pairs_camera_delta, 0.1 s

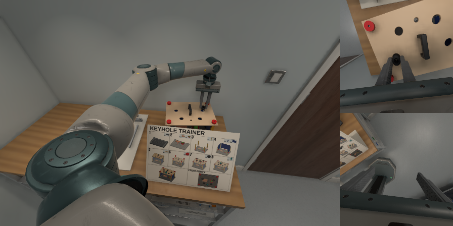R 461 149 158, 0 75 66, 68 49 -55, 128. L 211 -42 831, 0 76 66, -99 -10 11, 24. Base. Head 47 41. Camera 719, 0 -75 -66

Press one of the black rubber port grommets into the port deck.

R: position x=+0 y=+0 z=+0 rotation rx=+0.1 ry=+0.0 rz=-0.1 | L: position x=-1 y=+1 z=+0 grip=-24 | base forward=+0 left=+0 turn_left=+0.0
